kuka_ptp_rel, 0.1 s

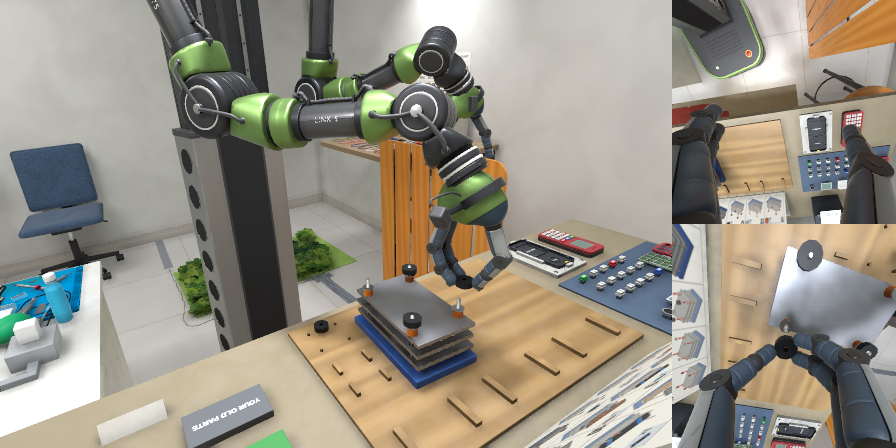R joints -23 16 77 -13 -55 -159, 598 -19 139, 0 1 -100, -99 -11 0, 17, tips 0 -17 145, 12 18 146, -12 15 147. L joints 8 -17 127 -33 -86 -129, 371 320 221, 0 0 -100, 44 90 0, 126, tips 0 75 145, 12 -74 147, -12 -74 147. Torso joints 840. Base. Camera 857 -473 429, -71 60 -37, 66 75 -7

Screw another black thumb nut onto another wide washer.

R: PTP_REL {A1 0.36, A2 -0.25, A3 0.25, A4 0.17, A5 0.29, A6 -0.38}
R: GRIP(2.0)
